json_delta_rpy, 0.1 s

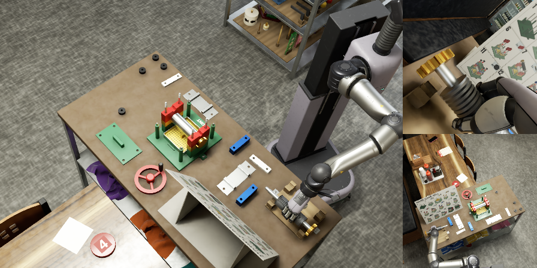R 417 -517 66, 0 1 -100, 31 -95 -1, 23, tips 12 23 106, 20 61 105, 2 58 108, -12 61 105. Base. Camera 876 -1190 1646, -48 27 -84, 41 91 6

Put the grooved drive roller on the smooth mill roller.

{"arm": {"position": {"x": -0.2, "y": 0.1, "z": 1.2}, "grip": 0.10}}
